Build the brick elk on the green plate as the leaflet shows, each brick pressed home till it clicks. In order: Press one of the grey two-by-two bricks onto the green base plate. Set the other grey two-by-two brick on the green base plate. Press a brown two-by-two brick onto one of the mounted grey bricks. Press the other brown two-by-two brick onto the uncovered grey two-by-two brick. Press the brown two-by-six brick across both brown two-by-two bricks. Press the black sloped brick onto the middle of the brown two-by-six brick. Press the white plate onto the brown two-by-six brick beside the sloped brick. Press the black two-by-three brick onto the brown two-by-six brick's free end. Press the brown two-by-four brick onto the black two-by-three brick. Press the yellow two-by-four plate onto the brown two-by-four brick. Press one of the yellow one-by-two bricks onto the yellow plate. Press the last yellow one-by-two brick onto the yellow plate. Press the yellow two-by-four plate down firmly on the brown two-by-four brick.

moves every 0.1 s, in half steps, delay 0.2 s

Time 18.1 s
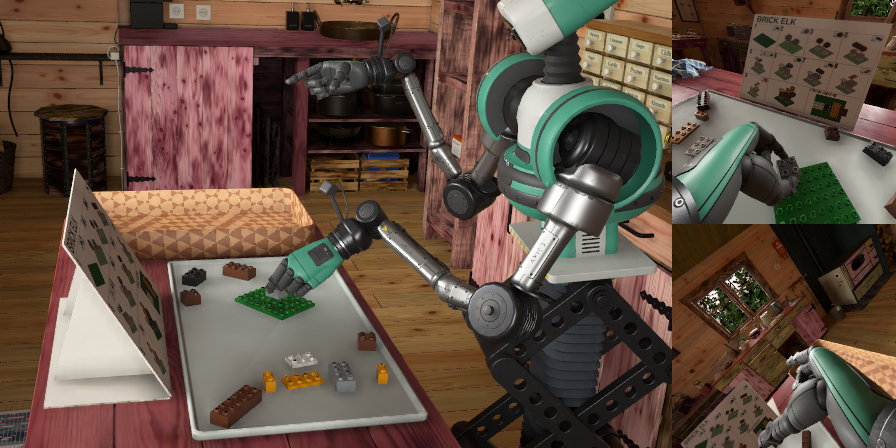C519 R489582720444524421419502558072t515488623i515606624m506543575r490540566l478539560e580642725 L480666638450577540563500578015t515475624i515434625m507455563r490459557l478458551e573647574

L505512509
hold
hold
hold
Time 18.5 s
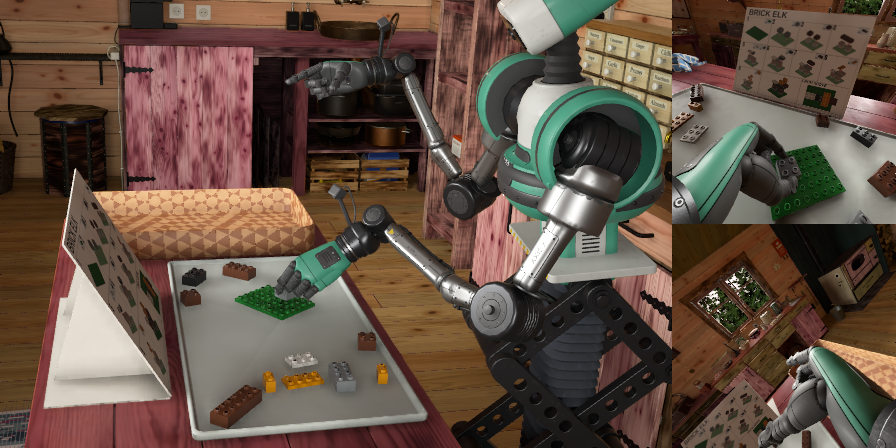C519 R489582720444524421419502558072t515488623i515606624m506543575r490540566l478539560e580642725 L482669642451576542565499576015t515475624i515434625m507455563r490457556l478458551e574648575

L502502496497500500500
L503506495
L503510495
L502512499
L500512500
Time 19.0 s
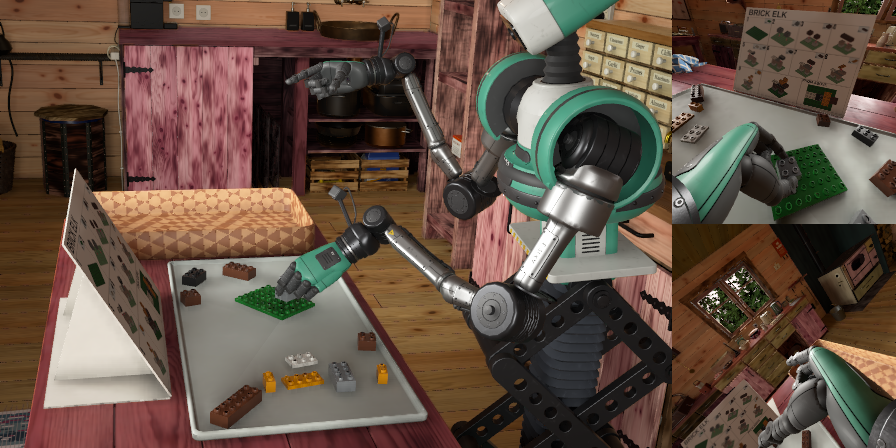C519 R489582720444524421419502558072t515488623i515606624m506543575r490540566l478539560e580642725 L483670641451577541565500576015t515475624i515434625m507455563r490457556l478458551e574648574

L500510500
L502510499
L502510499
L500510500
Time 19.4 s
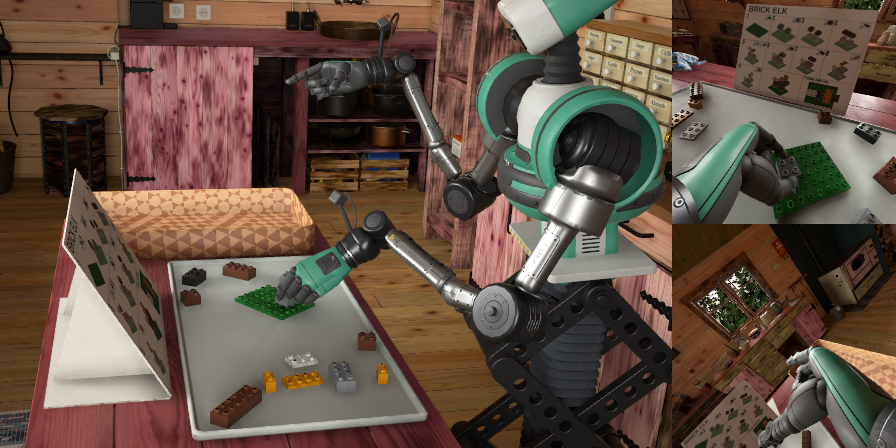C519 R489582720444524421419502558072t515488623i515606624m506543575r490540566l478539560e580642725 L483673641451577541565500576015t515475624i515434625m507455563r490457556l478458551e575648574

L500516500
L500522500
L500526500
L500526500
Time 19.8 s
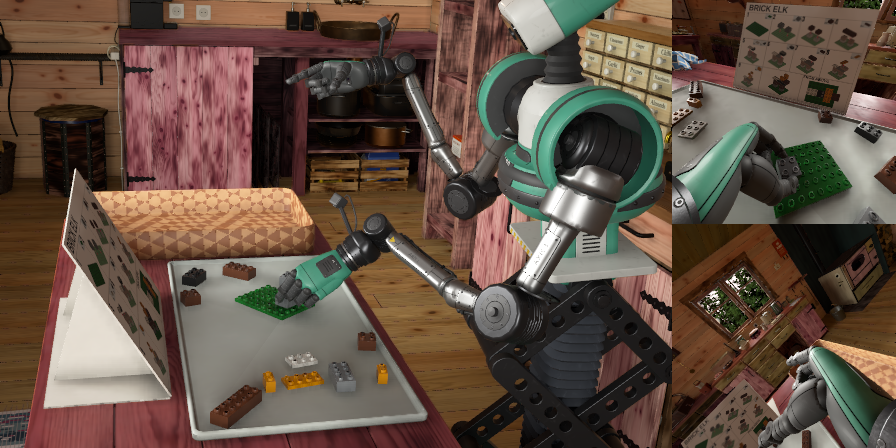C519 R489582720444524421419502558072t515488623i515606624m506543575r490540566l478539560e580642725 L483674641451577542565500576015t516475624i515434625m507455563r490457556l478458551e576648574

L500530500
Lt498478493
Lt499479494
L498522501
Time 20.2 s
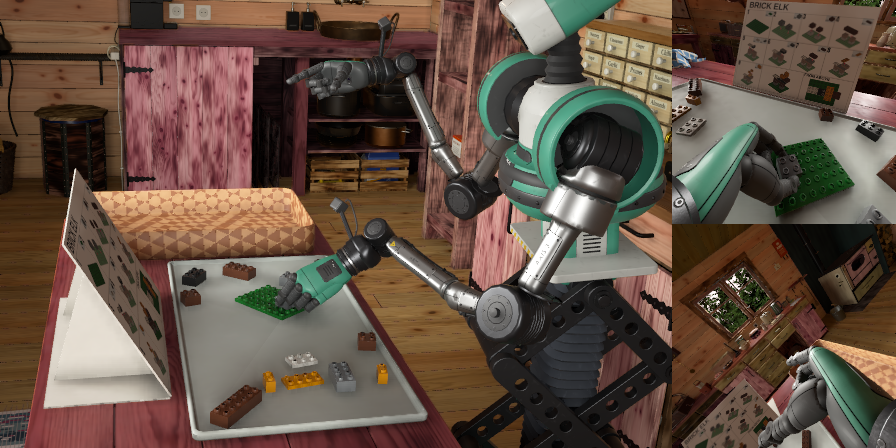C519 R489582720444524421419502558072t515488623i515606624m506543575r490540566l478539560e580642725 L483675641450576542565501576015t518475624i515434625m507455563r490457556l478458551e576649574

hold
R496502501t500503501i500498501 L498520501
R496512495t500508502i500492502 L498512501
R495528487503500498500t500511501i500488501 L498506501t499484496i502517495
R493546475509498495500t500512500i500489500 L498502501t500494499i501506499
R496562465514496492500t500510500i500493499 L500500500t501500500i500499500e492496496
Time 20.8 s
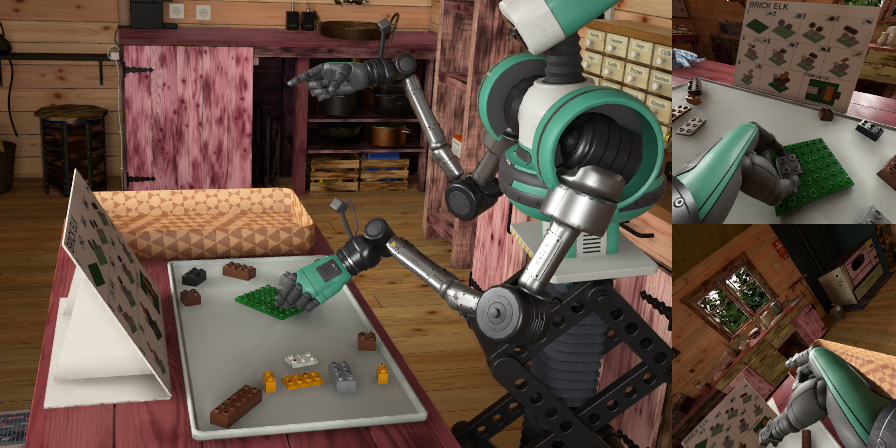C519 R489584719444525421419502558059t515495625i515596626m506543575r490540566l478539560e581643724 L483675641451576542565500576015t518475624i515434625m507455563r490457556l478458551e576649574

R495578455518492491500t500511500i500492500 L500500500t500501500i500499500e493496495
R495590451521492488500t500513500i500488500 L498498501t500502500i500499500e496498498
R495596448523492487500t500511500i500489500 L498492501t500502500i500498500
R496596447523492487500t500504500i500496500m500500499 L500486500t500505500i500493500m500501502r500501501l500501501
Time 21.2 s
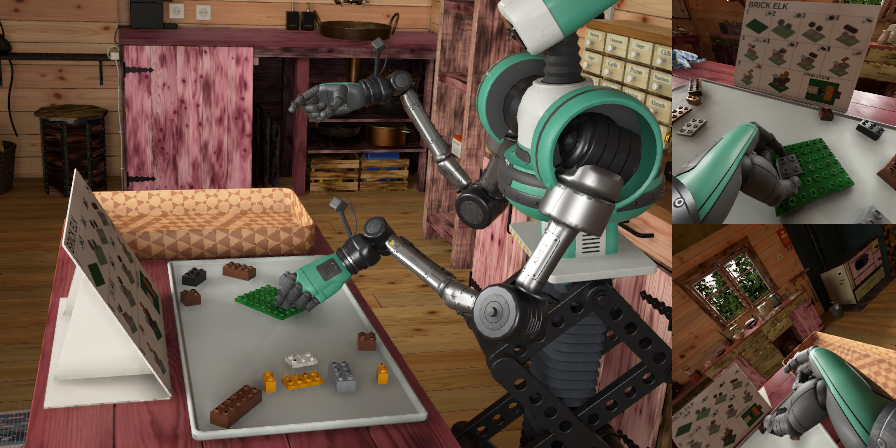C519 R488600711449538423416500555039t515510625i515584626m506543575r490540566l478539560e589646720 L483675641451577541565500576019t518477624i515432625m507455563r490457556l478458551e575648574

R496596447523492487500t500499500i500499500 L500476500t499505500m500501505r500501502l500500503
R496596447523492487500i500499500 L503472498t498502500i500498500m500502507r500502506l500501504
R496596447524492489500t500507499i500490499m500500499r500500499l501500499 L514468486500496500500t498503500i500497500m500501507r500501504l501503504
R495598448524492489500t500502500i500498500m500500501r500500501l501500500 L532468472499488498500i500497500m499500506r500501507l501502505
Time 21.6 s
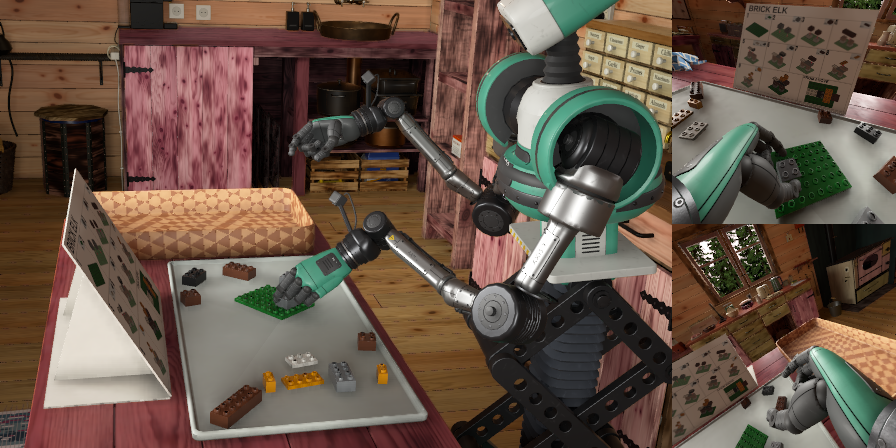C519 R487621700458554427413499550033t515513625i516579626m506543574r490540566l478539560e596648717 L483671641451577541565500576025t517482624i515426625m507456568r490458559l478459554e574648574

R496598447523492487500t500505499i500496499m500501500r500501500 L552470456499476496500t499502500
R496596447523492487500t500499500i500504500m500500501r500500501 L569476446499468496500r500501503
R495596448523492487500 L577484440499462496500m500500501r500500502l500500501e544512488
R495594451523494487500 L580490437499462496500r500500501l500500501e543512487
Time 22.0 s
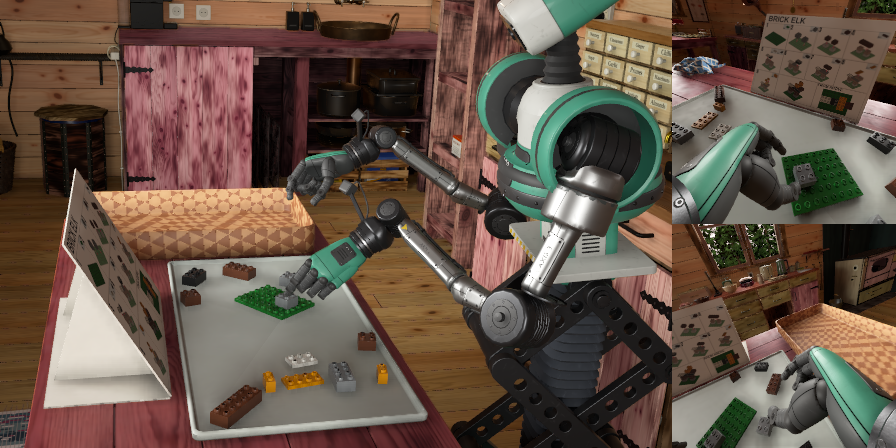C519 R486642689467569436411499545026t515518624i516574625m506544574r490540566l479539560e600649715 L492665633448578534554499584029t516483624i515423625m506456574r490460565l479461558e580650572

R495584458520494490500 L582494436499460496500e545510490
R497572467517494492500 L582500436498460494500e548510490
R500552480512496496500 L580502437496460495500
R501536489508498497500 L577506440496462495500
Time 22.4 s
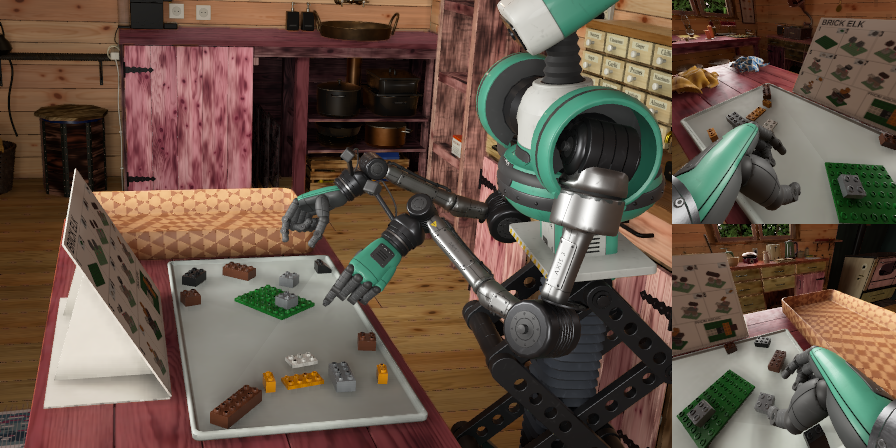C519 R485660681476580445409500541029t515517624i515577625m506543575r490540566l479539560e600650712 L509663619443580519529498596029t515484624i515423625m506457574r490460566l478461559e590652569

R501518494 L568512447498466497500e554506498
L555516457498472497500e560506509
L538520470498480497500e554504514
L522518483499488498500e538502513
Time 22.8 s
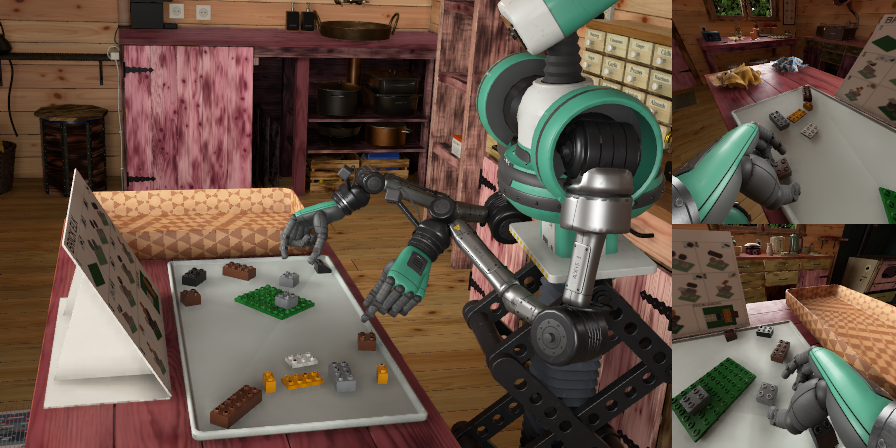C519 R485665679477582447408500540029t515517624i515577625m506543575r490540566l479539560e600650711 L521665608442581505508499600029t515484624i515423625m506457574r490460566l478461559e598653568

L509512493
hold
hold
L500500500
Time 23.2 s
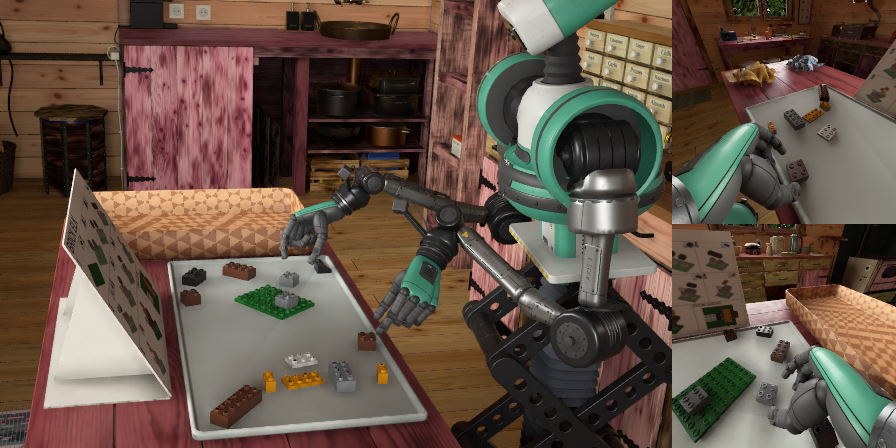C519 R485665680477582447408500540029t515517624i515577625m506543575r490540566l479539560e600650711 L525668605443582501501500600029t515484624i515423625m506457574r490460566l478461559e606654570

hold
hold
hold
R501500502
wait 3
R490506490500498500500
R482514481
R484518480500498500500
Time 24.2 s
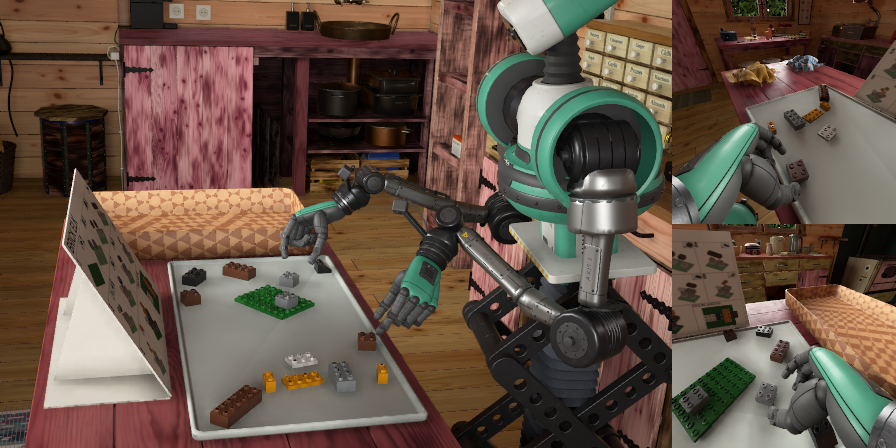C519 R485665680477582447408500540029t515517624i515577625m506543575r490540566l479539560e599650711 L525668605443582500501500600029t515484624i515423625m506457574r490460566l478461559e606654570

R490520485
R495524487
R495528484t500503500i500498500
R495524487t500505500i500496500
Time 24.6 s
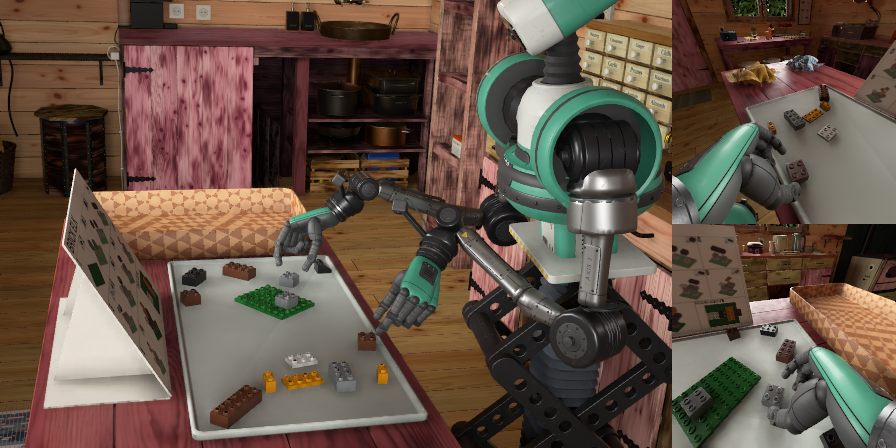C519 R482669676478582447408500539029t515517624i515577625m506543575r490540566l479539560e597651709 L525668605443582500501500600029t515484624i515423625m506457574r490460566l478461559e606654570

R495518491t500505500i500496500
R499510496t500504500i500496500
Rt500504500i500496500
R500502500i500496500
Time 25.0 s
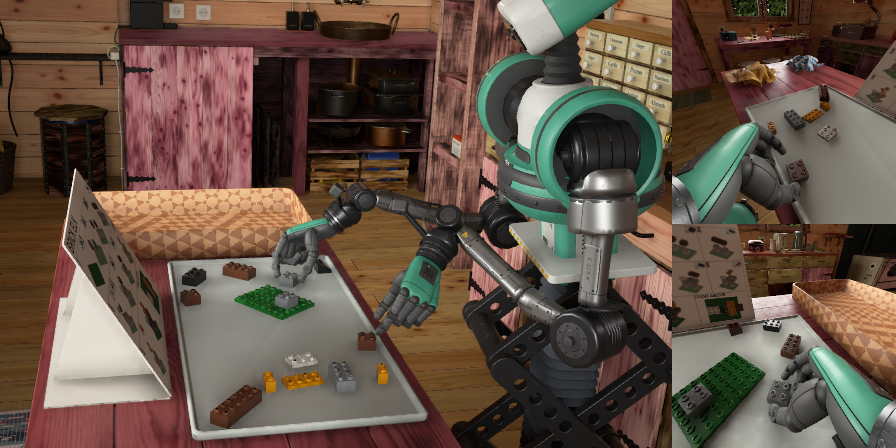C519 R481674674478582447408500539022t515521624i516573625m506543575r490540566l479539560e597652707 L525668605443582500501500600029t515484624i515423625m506457574r490460566l478461559e606654570

Rt499504500i499496500
R500500500t499504500i499496500
Rt500499500i500498500
Rt501507498i501492498m500500499r500500499l500500499
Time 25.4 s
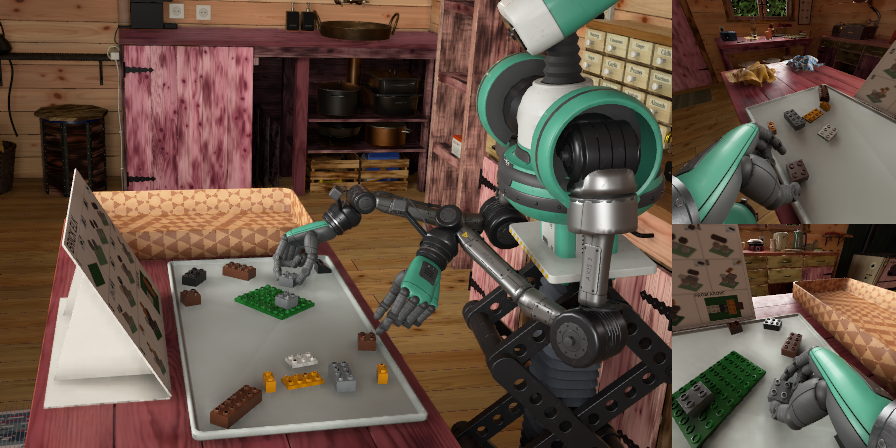C519 R481674674478582447408500539016t515525625i515569626m506543575r490540566l479539560e597652707 L525668605443582500501500600029t515484624i515423625m506457574r490460566l478461559e606654570

Rt502516496i503484496m500500497r500500497l500500497
R500498500t502523493i503479493
R500494500m500500497r500500497l501500497
R499486498t502522493i503479493m500500497r500500497l501501497
R496476495500502500500m500500497r500500497
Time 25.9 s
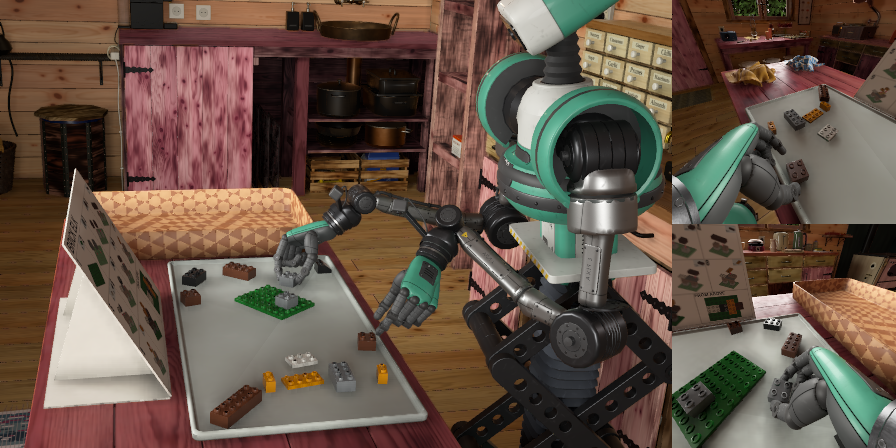C519 R481674674478582447408500539014t515526624i516567625m506543572r490540564l479539557e597652707 L525668605443582500501500600029t515484624i515423625m506457574r490460566l478461559e606654570

R492470486500506500500i503478493m500500497r500500497l500500498
R483466465500512500500m500500497r500500497l500500498e475506471
R474468447500520500500e462504471
R465474436501526502500m500500497r500501498l500501498e449500474
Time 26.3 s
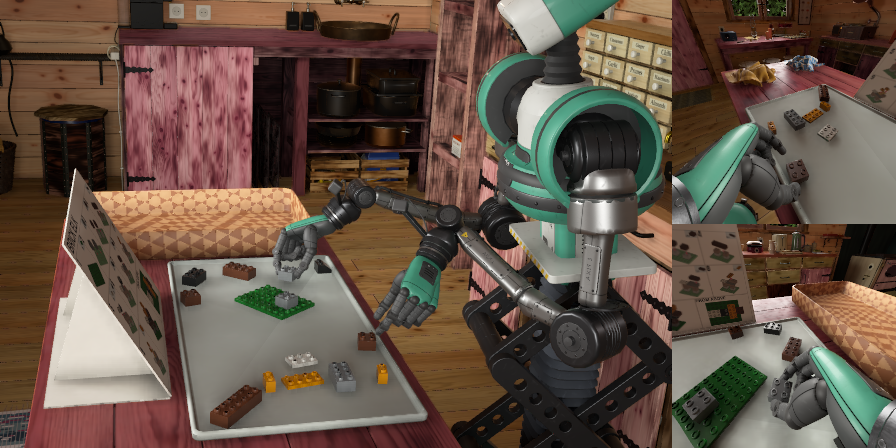C519 R480669672476582448409500541014t515527624i516567625m507543568r490540560l479540554e594652704 L525668605443582500501500600029t515484624i515423625m506457574r490460566l478461559e606654570

R463486433501528502500e443498473
R467498439501524502500e449498474
R475508451500518500500m500501498r499501499l500501499e460496478
R485516468500512500500e474496490
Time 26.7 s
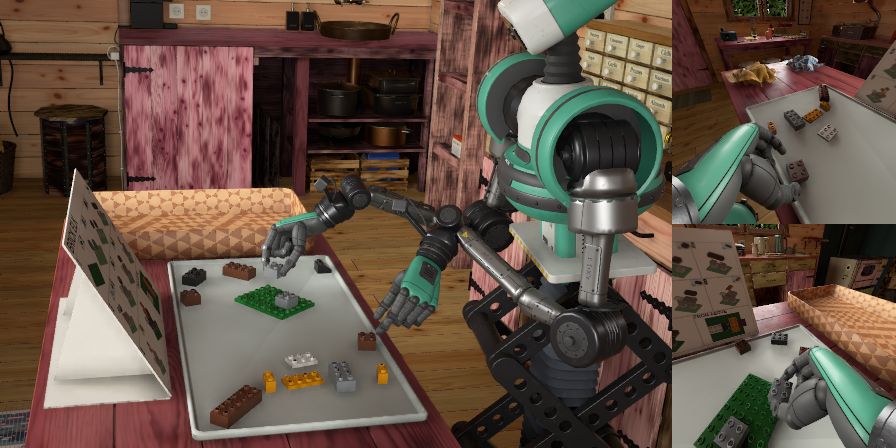C519 R472665659467582453418500557014t515527624i515567625m507543565r490541558l479541552e583652699 L525668605443582500501500600029t515484624i515423625m506457574r490460566l478461559e606654570

R492518483500508500500e487496500
Rm500501499r500501499e495498504
hold
hold
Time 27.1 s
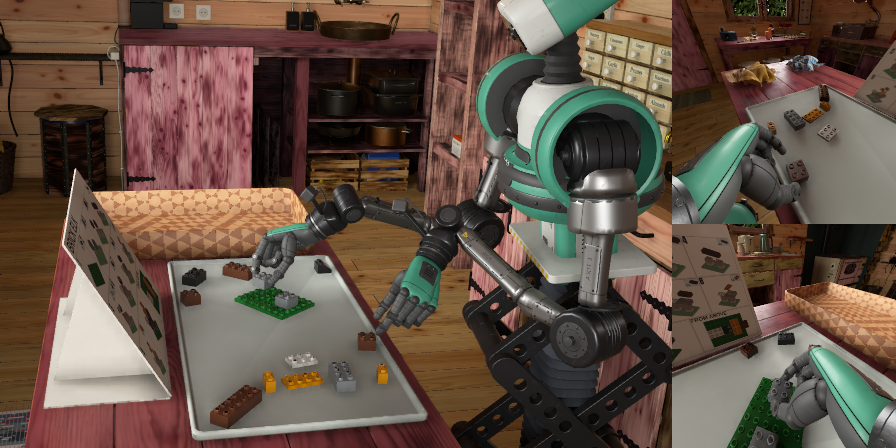C519 R469669653463582456423500564014t515527624i515567625m507544563r490541557l478542551e580652697 L525668605443582500501500600029t515484624i515423625m506457574r490460566l478461559e606653570

hold
R500504497e497500505 L493508498
R500506497500502500500e493498511 L485518497
R500510497e493496513 L479526499
R500512500e494496515 L480526500t500497500i500503500
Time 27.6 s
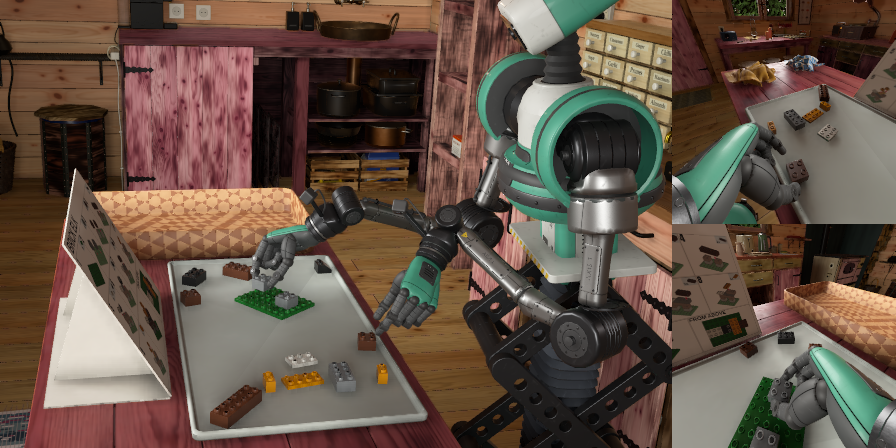C519 R469669653463582456423500564014t515527624i515567625m507545562r490542556l478542551e579651699 L525669605443582500501500600029t515484624i515423625m506457574r490460566l478461559e606654570

R500514500e499498511 L487524500t500495500i500505500
R500510500 L492518499i500505500
R500508500 L497510500t500496500i500505500
R501510502 L500506500t500496500i500505500
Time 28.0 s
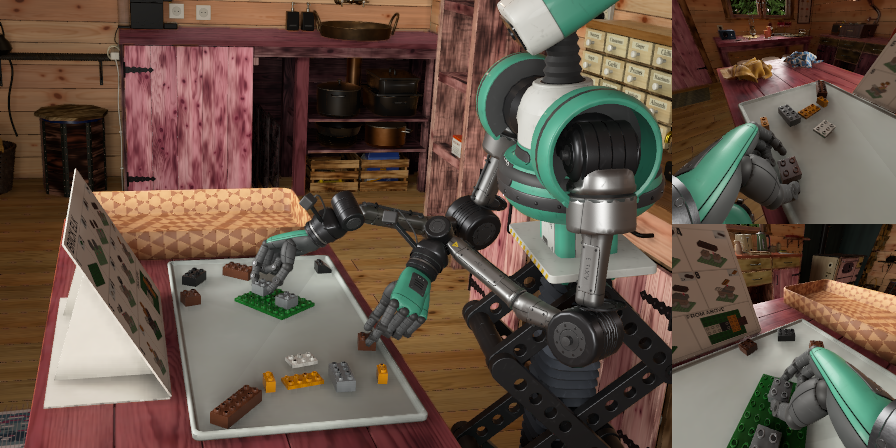C519 R469672653463582456424500565014t515527624i515567625m507545562r490542556l478542551e579651701 L521674605443582500500500600024t515480624i515426625m506457574r490460566l478461559e605654570

R501512502 Li500505500
R501516502 L500500500t500496500i500505500
R500522500 Lt500496500i500505500
R500526500 Lt500497499i500504499
